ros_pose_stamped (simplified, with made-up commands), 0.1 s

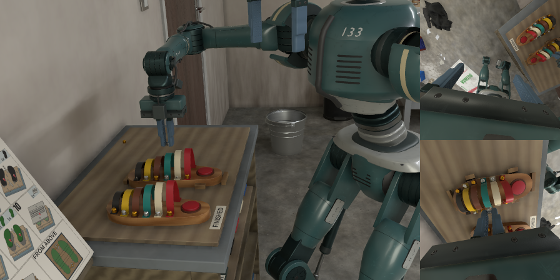R 449 -258 135, 0 0 -100, -77 64 0, 10. L 390 146 443, 0 0 -100, 0 -100 0, 110. Base. Camera 897 823 605, -43 -82 -38, -87 49 -7
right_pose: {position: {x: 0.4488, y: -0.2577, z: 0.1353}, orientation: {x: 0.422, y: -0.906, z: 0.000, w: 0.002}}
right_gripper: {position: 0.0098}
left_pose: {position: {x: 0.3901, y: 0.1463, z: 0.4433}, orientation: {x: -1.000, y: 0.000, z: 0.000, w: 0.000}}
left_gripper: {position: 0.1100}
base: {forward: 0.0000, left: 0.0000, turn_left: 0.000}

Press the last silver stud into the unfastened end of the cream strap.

right_pose: {position: {x: 0.4507, y: -0.2296, z: 0.1054}, orientation: {x: 0.422, y: -0.907, z: -0.001, w: 0.001}}
right_gripper: {position: 0.0000}
left_pose: {position: {x: 0.3904, y: 0.1465, z: 0.4433}, orientation: {x: -1.000, y: 0.000, z: 0.000, w: 0.000}}
base: {forward: 0.0001, left: 0.0001, turn_left: 0.000}
